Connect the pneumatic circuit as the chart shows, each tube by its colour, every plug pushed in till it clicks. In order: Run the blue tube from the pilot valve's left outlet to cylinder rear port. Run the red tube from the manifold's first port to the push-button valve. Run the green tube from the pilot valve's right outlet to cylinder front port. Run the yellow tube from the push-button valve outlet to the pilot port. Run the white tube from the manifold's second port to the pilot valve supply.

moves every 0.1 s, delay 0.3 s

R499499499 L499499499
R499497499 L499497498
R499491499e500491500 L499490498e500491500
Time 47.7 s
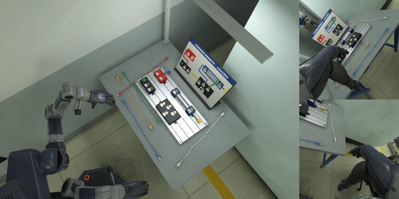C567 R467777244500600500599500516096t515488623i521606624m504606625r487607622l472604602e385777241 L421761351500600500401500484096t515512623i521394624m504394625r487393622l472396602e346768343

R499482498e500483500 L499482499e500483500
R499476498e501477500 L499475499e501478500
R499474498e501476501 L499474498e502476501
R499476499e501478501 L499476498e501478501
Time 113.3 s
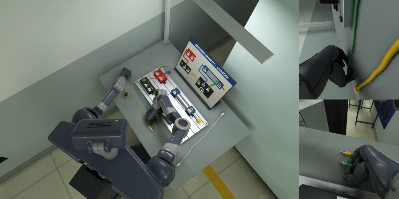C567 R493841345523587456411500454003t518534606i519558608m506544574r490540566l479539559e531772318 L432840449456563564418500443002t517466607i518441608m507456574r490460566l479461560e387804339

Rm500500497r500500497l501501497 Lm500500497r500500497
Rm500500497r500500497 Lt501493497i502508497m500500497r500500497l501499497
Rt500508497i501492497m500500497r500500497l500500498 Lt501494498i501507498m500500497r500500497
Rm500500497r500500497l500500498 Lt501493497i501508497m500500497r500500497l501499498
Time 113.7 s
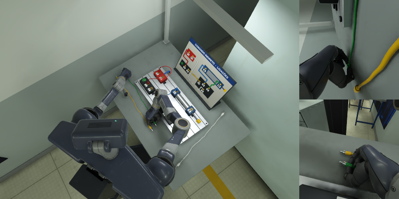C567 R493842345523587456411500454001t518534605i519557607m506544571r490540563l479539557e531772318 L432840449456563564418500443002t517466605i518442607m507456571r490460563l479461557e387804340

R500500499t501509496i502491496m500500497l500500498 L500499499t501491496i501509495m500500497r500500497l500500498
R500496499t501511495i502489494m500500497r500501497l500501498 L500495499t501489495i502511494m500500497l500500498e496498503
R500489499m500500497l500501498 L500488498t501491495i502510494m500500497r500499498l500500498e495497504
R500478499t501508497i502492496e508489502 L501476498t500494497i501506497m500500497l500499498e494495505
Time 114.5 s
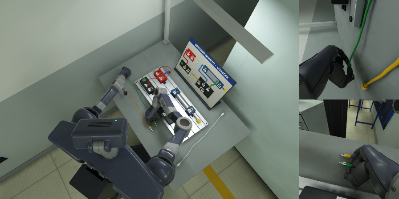C567 R492835345523587456411500454001t518534606i519557608m507544564r491541557l479541552e533770318 L433833448456563564418500443002t517466606i518442608m507456563r491459557l479459552e385803341

R512448503510505506500e532480486 L535447480490503493500r500498499
R516447504513507507500t500506497i501494496r500501500e534482480 L547446473486504491500t500495498i501506497
R518448505515509507500t501508496i501493496e533483477 L553447470484505489500t501494497i502507496
R518452505516509507500t501509495i501492495e530485475 L555451469483505489500t501492496i502508495
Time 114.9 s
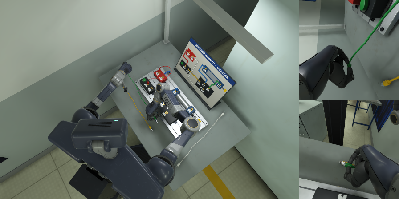C567 R494815347518590462410500457002t518534606i519557608m506545563r490542556l478542551e542762316 L439813444460569560417500445002t517466606i518442608m507455563r490458556l478458551e382798348

R517457505517509507500t502510495i502491495e526488475 L555457469483505489500t501491496i502509495
R517464505517508506500t501508496e522492475 L555465469482505489500t501490495i501510494
R517472505517508505500t501504498i501495497e520496473 L555473469482505489500t501491496i501509495
R517483505518509505500 L555483470482505490500t501492496i501508495
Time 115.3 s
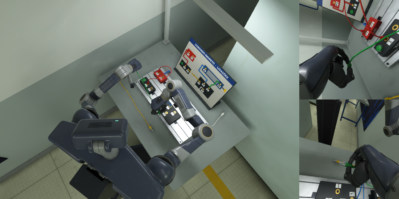C567 R501794350506598483405500469001t517535606i519557608m507545563r490543556l478542551e556754306 L462792430476587544413500451002t518466606i519443608m507455563r490457556l478458550e388787367

R516492505518509505500 L555492470482505490500t500496498i501505498
R516497505518508504500 L555497470482505490500
R516499505518508503500 L554499470483505491500t500495497i501506497e535495504
R516501505518508502500 L554500471483505491500e534495502
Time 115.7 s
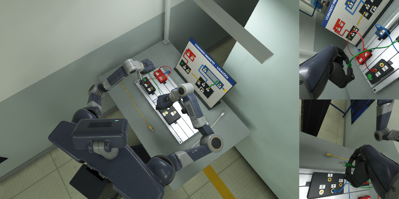C567 R509783354498599510402500482002t518534606i519557608m507545563r490543556l478542551e565753293 L486783416491598519409500458002t518466606i519443608m507455563r490457556l478458550e404778379

R515501505518509502500 L554500471482505491500t500494497i501507496e535496499
R514502506519509501500 L554503470481505491500t500492496i501508495
R515506506519508501500 L554508470481505492500t501491495i502509494
R514514506518508500500 L554517471482505492500t501490495i502510494
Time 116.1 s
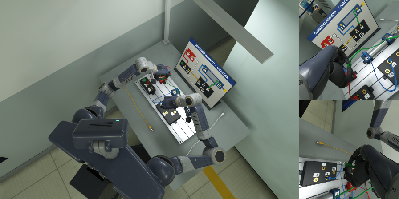C567 R516783357498593537400500494002t518534606i519557607m507545563r490543556l478542551e569760279 L510783401504600492406501465002t518466606i519443608m507455563r490457556l478458550e419775381

R514522506518509499500e486534466 L554524471482505492500t501489494i502511493
R513529506518508499500e479537465 L552532472482504493500
R512533505517507499500e472539467 L549536474483504494500
R509535504513506498500 L539539479487503495500
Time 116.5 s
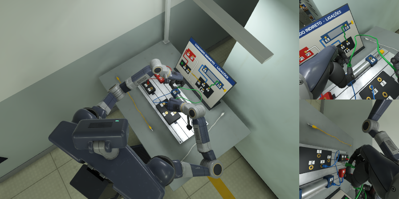C567 R523787361505579561400500507002t518534606i519557607m507545563r490543556l478542551e566772265 L535788386512592463404501472002t518466606i518443608m507455563r490457556l478458550e435775377

R505535503509505498500t500506497i501494497 L526538486491502496500
R502533502505502499500t500505498i501495498 L512535494
R500529500 L502530499499500499500
R498521499 L498522500t500490495i502510494
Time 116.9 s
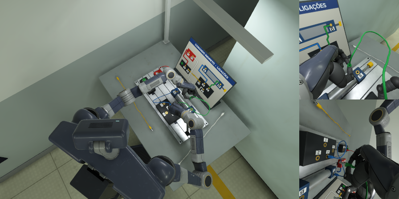C567 R529801364514564576402500518002t518534606i519557607m507545563r490543556l478542551e555788252 L554803374515580442403501478002t518466606i518443608m507455563r490457556l478458550e450776368

R498513499i501495497 L498514500t500494497i501506496
R499506499 L498506500t500496498i501505497
L498501499
hold
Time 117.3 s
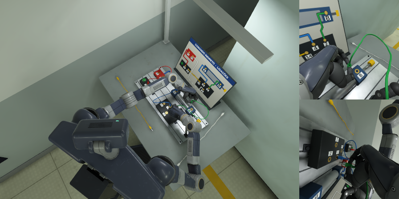C567 R529812364515561578402500519002t518534606i519557608m507545563r490543556l478542551e547795248 L556814373515578439402502478002t518466606i518443608m507455563r490457556l478458550e454777364

hold
hold
hold
R498499500 L498499500
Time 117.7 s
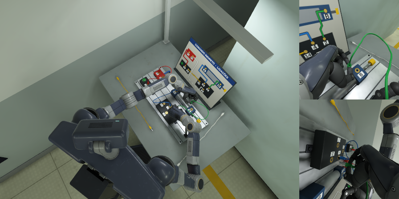C567 R530813364515562577402500519002t518534606i519557608m507545563r490543556l478542551e546796248 L556815373515578440402502478002t518466606i518442608m507455563r490457556l478458550e454778364

L497499500
hold
hold
hold
R498502499505500499500e494504494 L501500490499500499500
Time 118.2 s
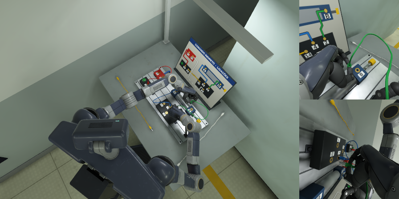C567 R529813364515562577402500519002t518534606i519557608m507545563r490543556l478542551e546795248 L556815373515578440402502478002t518466606i518442608m507455563r490457556l478458550e454778364

R498504497509500499500 L503500482498500499500
R498506496509500499500 L504501479497500499500
R498508497508500499500 L503502482497500498500
R498509499505500500500 L501503490
